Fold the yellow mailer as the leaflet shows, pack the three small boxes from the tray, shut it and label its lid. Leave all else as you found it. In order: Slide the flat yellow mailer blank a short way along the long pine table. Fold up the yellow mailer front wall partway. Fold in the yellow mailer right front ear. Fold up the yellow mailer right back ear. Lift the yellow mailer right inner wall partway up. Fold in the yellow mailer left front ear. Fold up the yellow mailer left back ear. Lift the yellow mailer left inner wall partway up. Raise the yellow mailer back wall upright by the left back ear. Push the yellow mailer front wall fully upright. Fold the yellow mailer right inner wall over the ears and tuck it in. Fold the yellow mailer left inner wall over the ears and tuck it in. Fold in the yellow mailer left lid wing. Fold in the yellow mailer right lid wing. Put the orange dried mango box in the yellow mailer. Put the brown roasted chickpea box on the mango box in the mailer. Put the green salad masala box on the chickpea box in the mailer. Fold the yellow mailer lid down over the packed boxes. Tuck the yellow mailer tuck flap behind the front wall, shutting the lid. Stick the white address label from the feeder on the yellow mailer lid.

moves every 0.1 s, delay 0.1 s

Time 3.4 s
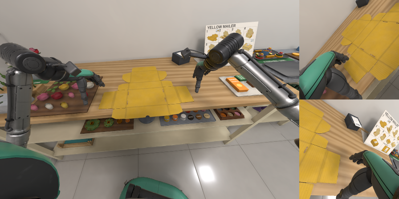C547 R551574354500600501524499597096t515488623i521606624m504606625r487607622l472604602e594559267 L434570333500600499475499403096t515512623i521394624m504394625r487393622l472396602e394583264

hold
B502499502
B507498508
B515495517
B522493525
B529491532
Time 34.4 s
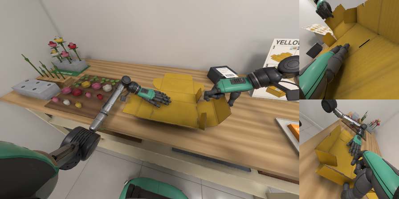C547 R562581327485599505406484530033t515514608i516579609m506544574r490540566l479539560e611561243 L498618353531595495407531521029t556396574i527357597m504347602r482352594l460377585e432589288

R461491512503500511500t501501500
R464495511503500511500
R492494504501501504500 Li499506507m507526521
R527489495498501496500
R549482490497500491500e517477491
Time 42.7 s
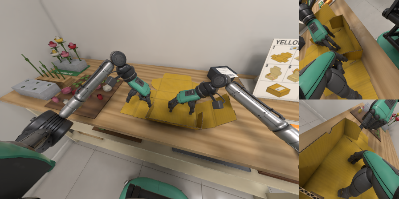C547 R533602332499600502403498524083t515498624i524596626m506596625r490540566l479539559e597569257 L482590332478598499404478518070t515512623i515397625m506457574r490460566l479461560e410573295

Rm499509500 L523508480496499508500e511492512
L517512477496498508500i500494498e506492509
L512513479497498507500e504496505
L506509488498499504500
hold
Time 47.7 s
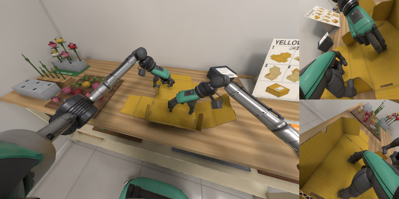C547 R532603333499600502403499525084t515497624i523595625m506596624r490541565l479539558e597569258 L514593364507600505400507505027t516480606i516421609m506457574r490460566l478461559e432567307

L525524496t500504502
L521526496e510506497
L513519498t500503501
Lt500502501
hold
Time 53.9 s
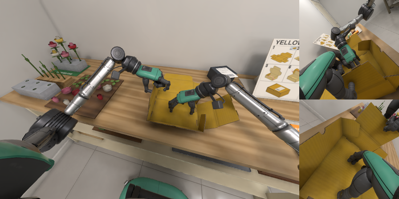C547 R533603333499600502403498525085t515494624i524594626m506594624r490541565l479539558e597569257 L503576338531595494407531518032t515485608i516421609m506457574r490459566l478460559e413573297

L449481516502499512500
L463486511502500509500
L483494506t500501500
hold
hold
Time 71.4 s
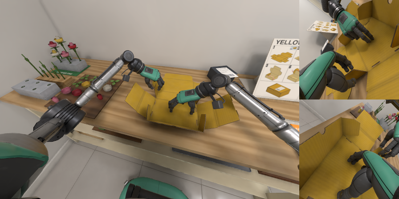C547 R533603333499600502403498525085t515494624i524594626m507593624r490541565l479539558e597569257 L501592365518597517403514521023t515471625i524434625m506434625r490459566l478461560e421569303

Li500505500m500504500
Lt500495500i500505500m500504500
Lt500495500i500505500m500505500
Lt500495500i500505500
Lt500495500i500506500m500505500
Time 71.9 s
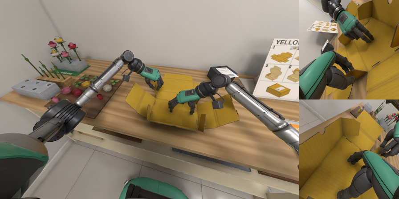C547 R533603333499600502403498525085t515494624i524594626m507593624r490541565l479539558e597569257 L501592365518597517403514521010t515465625i524441626m506440625r490459566l478461560e421569303

Lt500495500i500506500m500505500
Lt500495500i500506500m500505500
Lt500500499i499501499m500505500
Lt500494498i499504498m500501499
Lt501487495i498506497m500503497r500500498l501500498
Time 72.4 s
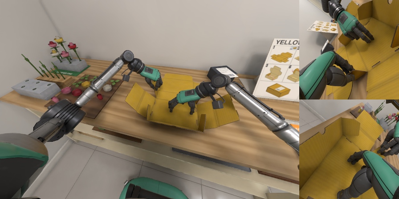C547 R533603333499600502403498525085t515494624i524594626m506594624r490541565l479539558e597569257 L501592365518597517403514521000t515462625i525447626m506446626r490459566l478461560e421569303

Lt502479493i498509497m500505497r500500497
Lt502478492i497510496m500507496l501500497
Lt502480492i497511496m499508496r500500497l501500497
Lr500500497
Ll501500497
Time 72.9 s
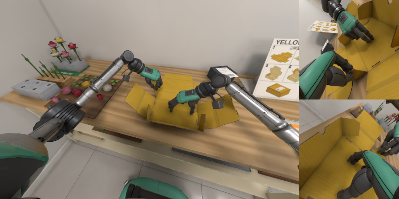C547 R533603333499600502403498525085t515494624i524594626m506594624r490541565l479539558e597569257 L501592365518597517403514521000t515459625i524446626m506446625r490459563l479461556e421569303

Lr500500497
hold
Lr499500497l500500498
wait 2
L500498496505501505500r500499498l500499499
L500496490510502510500
L500496484512502509500
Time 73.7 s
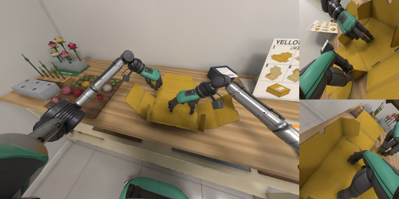C547 R533603332499600502403498525085t515494624i524594626m507593624r490541565l479539558e597569257 L501592365516597519403511522000t515459624i524446626m506446625r490460558l479461552e420568303

L498496481512501504500i497512495r500499499l500499499
L497498478512501500500
L496500477512500498500
L497503477511500497500m500507497r499498499l500499500
L498506478511501497500
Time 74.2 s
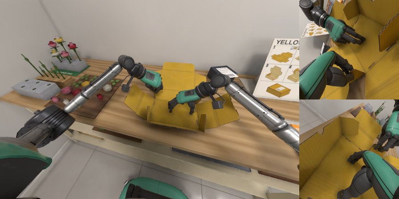C547 R532603332499600501403498524085t514494624i524595625m508594624r490541565l479539558e597569257 L500590356510591541403499524000t515459625i524446626m506447624r490458556l478459551e411570297

L498509479511501497500
L497513479511501497500
L496516481510500497500
L496518483510500497500
L498518488508501498500
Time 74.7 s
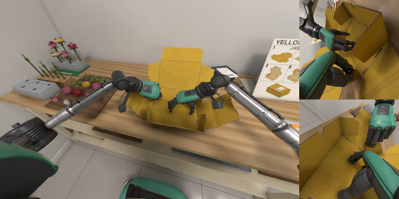C547 R532603332499600501403499524085t514494624i524595625m508594624r490541565l479539558e597569257 L499593347515579559403500524000t513460624i524447626m506447624r489457556l478458551e399573286

L499517492505501499500t506480492m500505498
L499513497
L500509500499500500500
hold
hold
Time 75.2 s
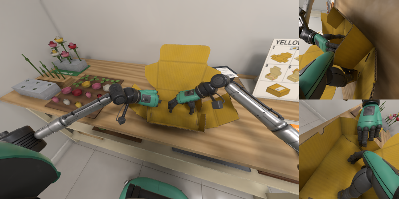C547 R532603332499600502403499524085t514494624i524595625m508594624r490541565l479539558e597569258 L498598343517573567403500525000t513459624i524447626m506447624r489457556l478458551e395574281

R500494496498499499500e504495500 L500507501497499501500
R497475490t501503501i500501500e507489502 L499509501496499501500
R492459483500500501500t501500501i500502500m499502501r500500501l500500501 L499510501495499501500t507480492i497512495
R491457475500501502500t500497500i500503500m500503500 L498510500495498502500
R489463467500502502500 L499510500495498502500
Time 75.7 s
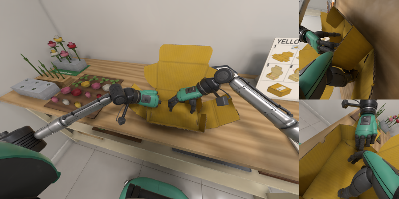C547 R531594327499600501403499523084t515497625i524596625m506596625r490541565l478539559e599566257 L497599341516575564403501524000t514459624i524446626m506446624r489457556l478458551e394574279

R488470463500503502500 L499510500495498501500
R485482458500504501500
R484493455499504501500
R483503454499504500500 L499507501499500501500
R483510457499504500500
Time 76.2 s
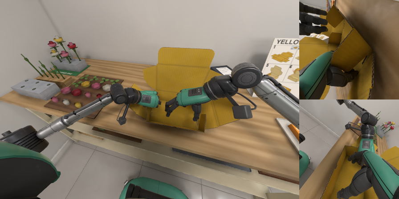C547 R524581308497600502404496528089t515495624i524598625m507599625r490541566l478539559e606564249 L497600341514578561402501522000t514459624i523446626m507446624r489457556l478458551e395574280

R485526473
R489538490
R494530500
hold
hold
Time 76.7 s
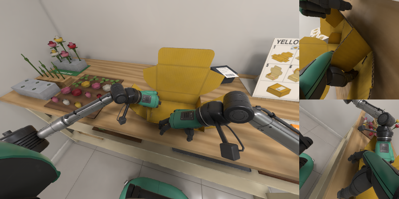C547 R517593296497600501405497532089t515495624i524598625m507599625r490541566l478539559e607569242 L497600341514578560402500522000t514459624i523446626m507446624r489457556l478458551e395574281

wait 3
R500500500
hold
Lt507481493i498513495m499506498
R500500501
hold
hold
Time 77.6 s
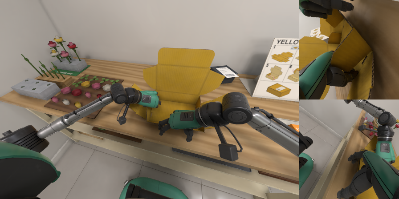C547 R517593296497600501405496532089t515495624i524598625m507599625r490541566l478539559e607569242 L497601341514578560402500522000t515459624i524446626m506446625r489457556l478458551e395574281

R501499508t500505500i500496500m500495500 L499506501499500501500t507477490i496514494m499508496
R502499516t500510500i500490500m500490500 L499507501498500501500t508470485i495517492m499511494
R502499521t500512500i500488500m500488500 L499508502497500501500t508469484i494518491
R503499522500501500500t500511500i500489500m499488500 L499508502496500501500i494517492m500511495
R502499521t500511500i500488500m499488500 L499508502496500501500m500510496
